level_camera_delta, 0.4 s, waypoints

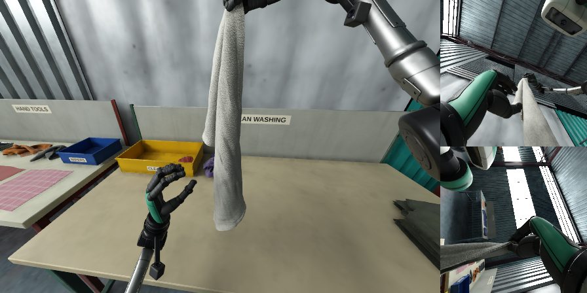R 24 -100 342, -85 48 21, -45 -48 -75, 0, tips 14 39 125, 19 51 126, 4 50 126, -13 47 122, -28 49 109. L -85 237 278, 79 -52 33, 48 85 21, 30, tips 15 -24 124, 21 -69 125, 4 -69 125, -13 -70 122, -28 -72 109. Base. Head 6 24. Camera 1390, 0 47 88, 100 1 0

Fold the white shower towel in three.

R494499499t504524490i500485494m501493496r500501500l500500500 L481499510501517496501t500501500i500500500m500500500r500500500l500500500 B500500500
